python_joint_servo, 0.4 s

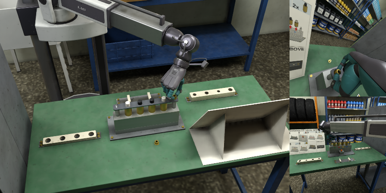R joints -45 86 239 -37 -90 97, 642 431 150, 1 1 -100, 63 -78 0, 0, tips 19 34 104, 19 62 105, 7 32 70, -8 29 65, -17 31 57. Torso joints 715. Base. Camera 1532 130 1014, -72 14 -68, 21 98 -1
arm.servo_j([-0.781, 1.508, 0.239, -0.644, -1.573, 1.700])
arm.gripper.move(0.000)
arm.move_thumb(0.019, 0.034, 0.104)
arm.move_index(0.019, 0.062, 0.105)
arm.move_middle(0.007, 0.032, 0.070)
arm.move_ring(-0.008, 0.029, 0.065)
arm.move_little(-0.017, 0.031, 0.057)
torso.move(0.715)
base.move(0.000, 0.000, 0.000)

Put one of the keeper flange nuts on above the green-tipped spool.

arm.servo_j([-0.698, 1.500, 0.153, -0.446, -0.998, 0.801])
arm.gripper.move(0.003)
arm.move_thumb(0.019, 0.030, 0.105)
arm.move_index(0.019, 0.064, 0.105)
arm.move_middle(0.007, 0.033, 0.070)
arm.move_ring(-0.008, 0.029, 0.064)
arm.move_little(-0.016, 0.031, 0.057)
